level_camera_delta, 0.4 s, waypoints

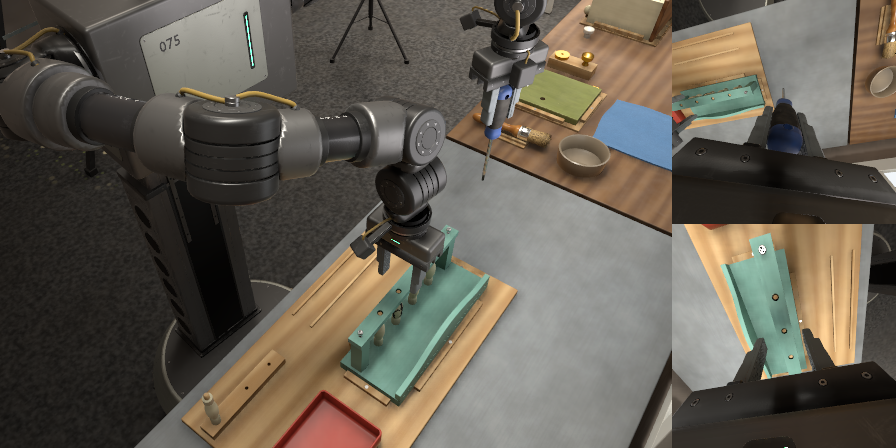R 88 759 580, -1 100 0, -79 -1 62, 50. L 256 605 799, 0 100 0, 89 0 46, 32. Base. Camera 925, -1 74 67, 100 2 0

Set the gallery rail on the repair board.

R519507523500500499500 L523498530500500499468 B500500500
